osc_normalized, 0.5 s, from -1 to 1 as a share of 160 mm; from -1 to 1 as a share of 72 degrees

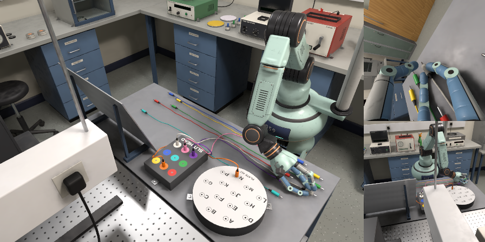R 383 289 17, -3 86 -50, 1 -50 -86, 17, tips 0 -23 147, 12 5 148, -13 6 147. Base. Camera 1043 399 766, -53 -57 -63, -70 71 -4

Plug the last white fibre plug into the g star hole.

[0.000, 0.000, 0.000, 0.000, 0.000, 0.000, 1.00, 0.000, 0.000, 0.000, -0.008, 0.000, -0.014, 0.016, -0.006, -0.014, 0.000, 0.000, 0.000]
